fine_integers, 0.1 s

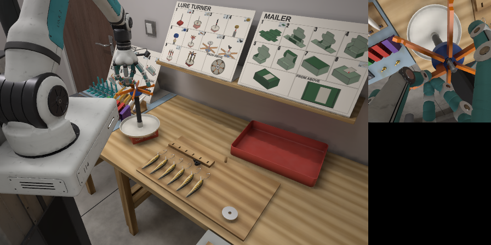R 99 550 1087, 0 -9 -100, -40 -91 9, 2, tips 0 -9 146, 88 -29 145, 5 7 146, -6 7 147, -89 -29 145. Base. Camera 420 -452 1561, -6 83 -56, 100 7 -1
9914,55023,108711,29840,-6316,227,157,0,-858,14553,8847,-2892,14504,523,693,14601,-623,663,14707,-8917,-2877,14481,0,0,0

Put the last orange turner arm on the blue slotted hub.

9933,55002,108615,29836,-6314,215,0,-100,636,13634,8853,-2905,14496,-684,-771,13325,472,-523,13692,-8881,-2870,14497,19,12,4
